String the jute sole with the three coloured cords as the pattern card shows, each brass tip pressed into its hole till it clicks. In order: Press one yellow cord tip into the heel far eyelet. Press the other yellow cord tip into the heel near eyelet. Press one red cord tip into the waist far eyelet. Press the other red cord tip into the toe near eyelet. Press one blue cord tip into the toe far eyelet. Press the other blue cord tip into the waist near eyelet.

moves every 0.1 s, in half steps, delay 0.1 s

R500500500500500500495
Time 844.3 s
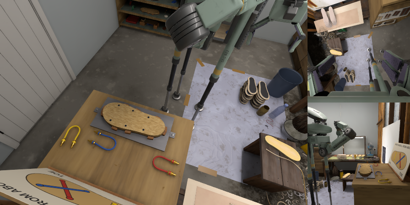C556 R608585370505598481413514548120e527562352

R488502496500504500500
R470506489499508502487
R450510482497512503500e449508525
R435512478497518503485e428504544
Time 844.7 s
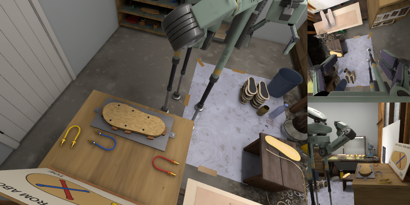C556 R600587368502598480417513554106e521563355

R422514473496526505500e419506555
R408516467495532506480e409504573
R401518463492538506500e406496599
R392520461491544505482e409500612
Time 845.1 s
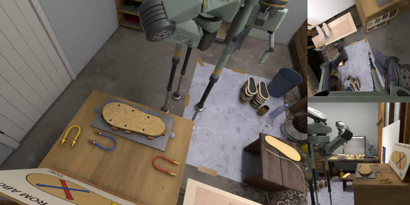C556 R580591360493597476433514573083e502564371

R391520463489548504500e424510606
R389520459487552503478e434504619
R392520461486554501500e448504615
R391520463484556500481e463500619
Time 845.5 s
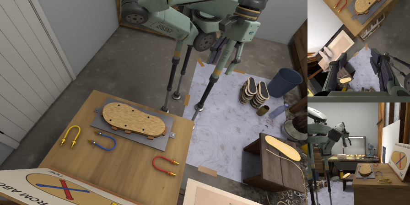C556 R556595352483594472466521592058e487566396

R392520461483556496500e470508607
R389520459482558493479
R389522459482560490500
R389522459482560490484
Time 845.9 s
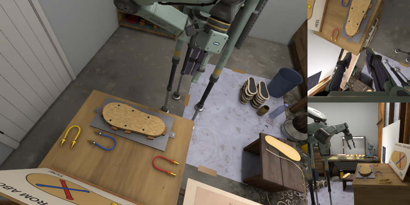C556 R532600343475592470509533594033e481570416

R391520460480560489500
R391520460481560485500e487532538
R390522457483560483500e489530527
R393522457484558482500e490528518
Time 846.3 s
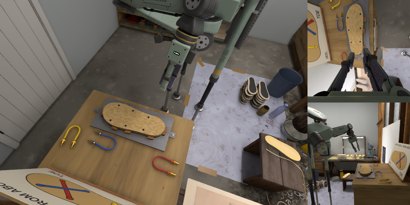C556 R508605335473592471552540576024e478576425

R389522459485558483500e491526511
R393522460487556481500
R390524457488556480500
R390524457489554478500
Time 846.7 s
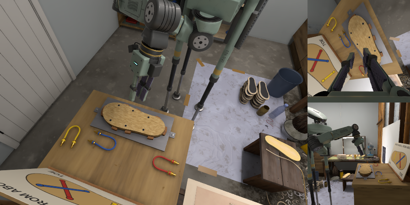C556 R484610327476593474583534544024e477581426

R398524461494550479500
R408522461497544482500e511466480
R414522463498540483500e531416487
R405520464497540485500e530426470
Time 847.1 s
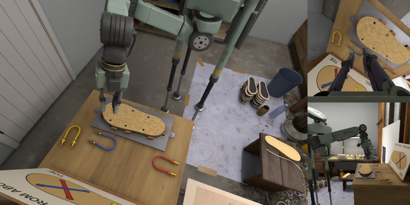C556 R464615319482596480597521514024e479575421

R395524461498540483500e513476443
R393530457500538482500
R398532458501532483500
R405532461503522490500
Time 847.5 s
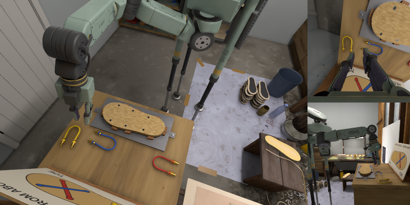C556 R441621312491598484599508489024e480575406

R418534464503514493500
R434532470504506495500
R448528476
R462522480
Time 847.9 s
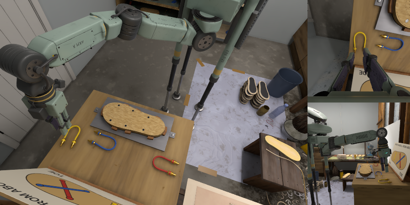C556 R427628307494599487599504485024e482583388

R474520484
R489510488
hold
R500498497500500500500
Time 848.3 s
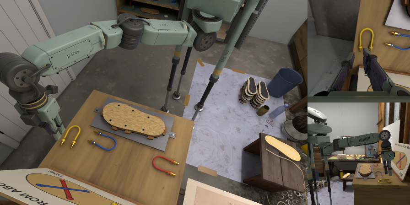C556 R425630305493599487599505485024e484586383

hold
hold
R502516501501500498500
R502532504504500495500
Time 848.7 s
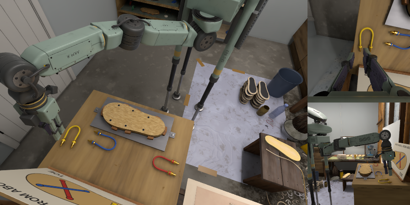C556 R424630305494599487599504485024e484586382

R503542505505500494500
R503544505505500494500
R503542505504500495500
R503538505
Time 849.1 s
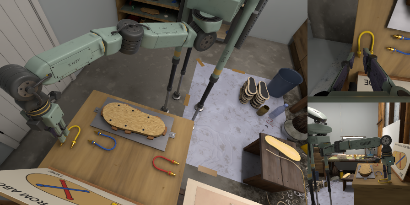C556 R425641306498600491599500485024e483591381

R503532503501500498500
R502524501
R500518500
R499512502
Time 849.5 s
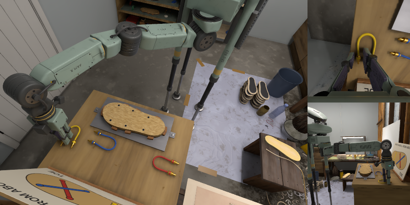C556 R425645307499600491599500485024e482593383

R500508500
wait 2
R500504503
R500502503500500500476
hold
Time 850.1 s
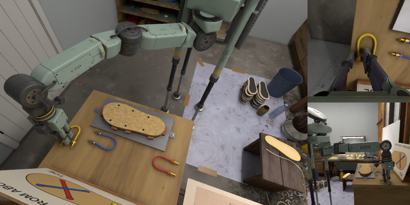C556 R425645307499600491599500485024e482593383

hold
hold
R500500500
hold
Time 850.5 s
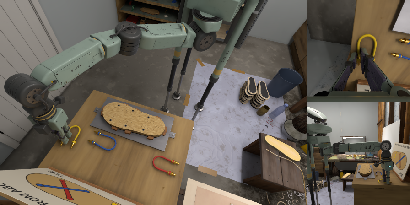C556 R425646307499600491599500485012e481593384

hold
hold
R500496500
R501474498498496506500
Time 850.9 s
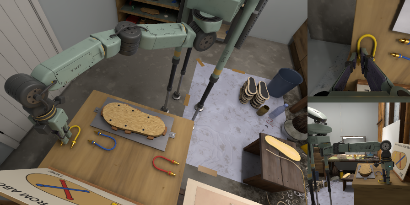C556 R425645307499600491599500485011e481593384

R503446497494492511500
R505422494491486514500
R509408486490478518500
R511410480491474521500
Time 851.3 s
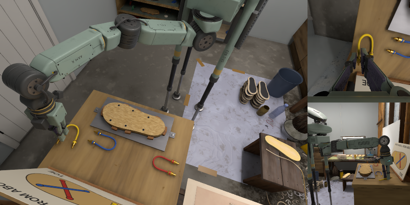C556 R427630306489598485599510495011e481584390

R513420477491472524500
R513440474493468528500
R514460473494466529500
R514476473496466530500
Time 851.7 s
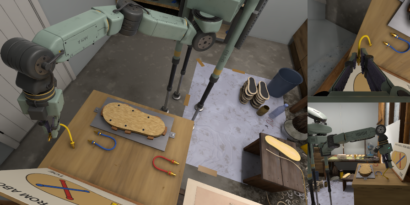C556 R430617300475594476594530517011e482577396

R514484473499464530500
R516490474501462534500e491506524
R516492477502464535500e488514524
R515496481505464535500e486518520
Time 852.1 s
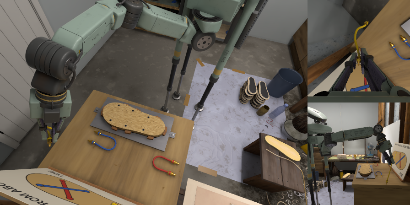C556 R433614295460586468576551541011e481576401

R515496484509464536500e490514518
R513498490512466536500
R512500494514464537500e495504519
R511498499517466537500e493508518
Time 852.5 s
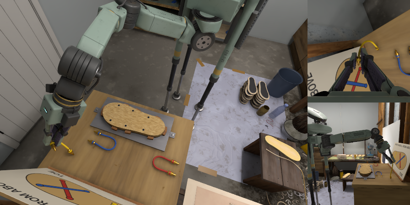C556 R436613292448577463550562560011e479578405

R513496500519468536500e496504515
R523488506522470536500e496504515
R534478515523470535500e496500520
R557470528525472533500e497498526
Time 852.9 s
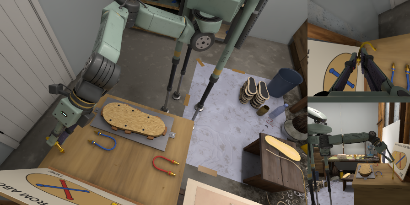C556 R441611294437566459510559580011e478579409

R578464540526474531500e497498529
R602464555527476530500e499496530
R618470565530480527500e500494526
R628480573528480526500e508480519
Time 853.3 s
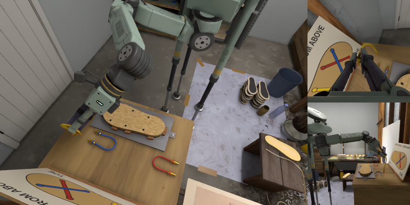C556 R462603305430559459482542589011e478578416

R633492577529482524500e516456518
R623500574529484521500
R608504567529486518500
R585510557527488517500
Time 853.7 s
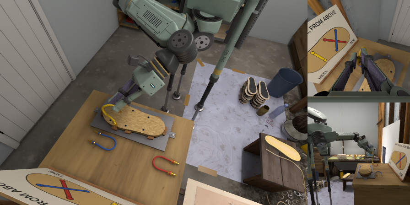C556 R486602319426554460466521592011e481569419

R560516544524488515500
R536526529520490511500
R519536518515492507500
R507546503509496502500
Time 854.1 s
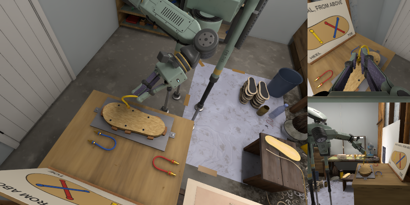C556 R498606328424552462457503590011e484565417

R502554491
R499554479
R501550467
R502542460
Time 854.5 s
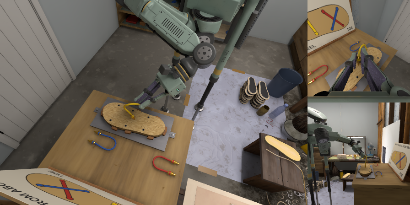C556 R498617325424553462456500590011e483568410

R501536457
R500532459
R501528464
R500526474
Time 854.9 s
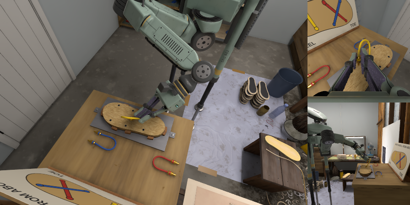C556 R498625316424553463456500590011e483571400

R501524483
R500520490
R499518494
hold
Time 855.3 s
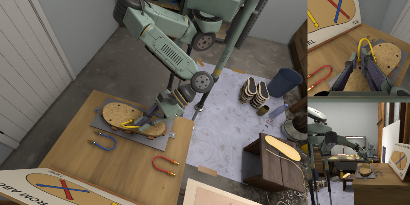C556 R498630312424553462456500590011e483573397

hold
R502500501
hold
hold
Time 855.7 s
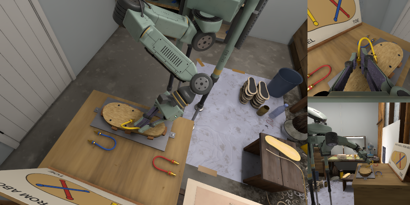C556 R498631312424553462456500590011e483574397

hold
hold
hold
hold
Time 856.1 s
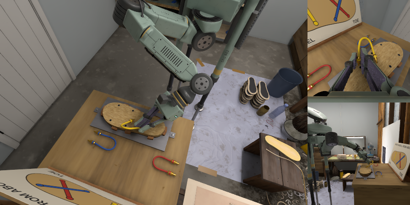C556 R498631312424553462456500590011e483574397

R496500502
R492500506
hold
hold
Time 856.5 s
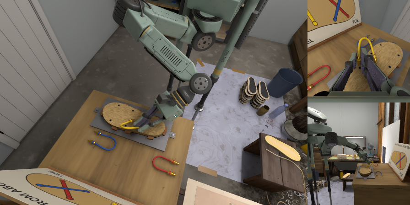C556 R497631313424553462456500590011e482574398

hold
hold
hold
hold
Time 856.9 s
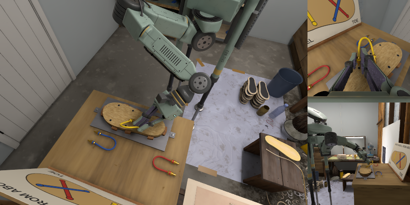C556 R497631313424553462456500590011e482574398

hold
R505506504
R508512506
R506514505
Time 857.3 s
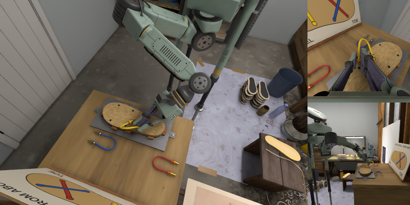C556 R498632314424553462456501590011e482574397

R503512503
R502510501
R503512500
R507510501504498495500
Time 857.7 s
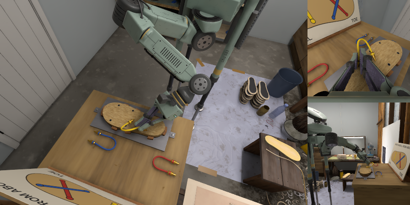C556 R498634314423552462456501590005e482575397

R512508502506498489500
R513506503511500480500
R514506501514498473500
R514508501515498469500
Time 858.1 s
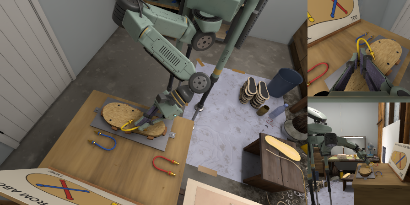C556 R498633315429562466456500590005e481576400

R512512502516498467500
R511514499518498465500
R510516498515498469500
R511520496510496478500
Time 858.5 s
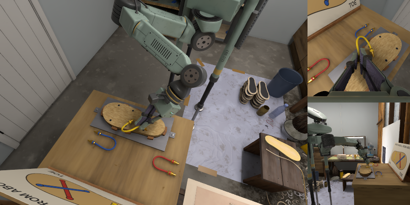C556 R498632315442577473457499590005e479579403

R513526497
R513530497
R513534497
R513536497
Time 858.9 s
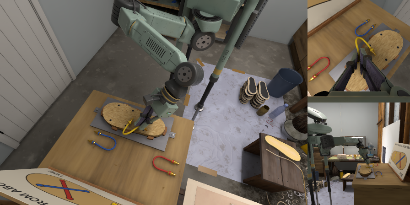C556 R498633315445579474457500590005e479579404

R516538500
R518536500
hold
R504510498
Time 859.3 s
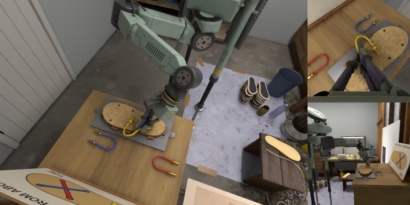C556 R500637314447581474455499589005e478581403

hold
R501506498500500497500
hold
R500504500
